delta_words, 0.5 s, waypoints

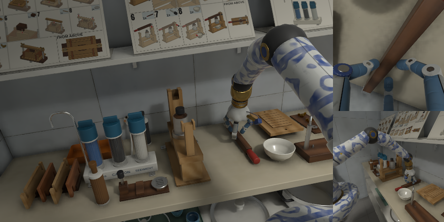R 235 548 885, -2 98 22, -99 1 -13, 35, tips 0 -27 145, 22 13 144, -21 12 144. Camera 585, -5 43 90, 99 11 0

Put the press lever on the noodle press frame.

R down 16 tipaway 0 open 13t500496503i506503503m493504503
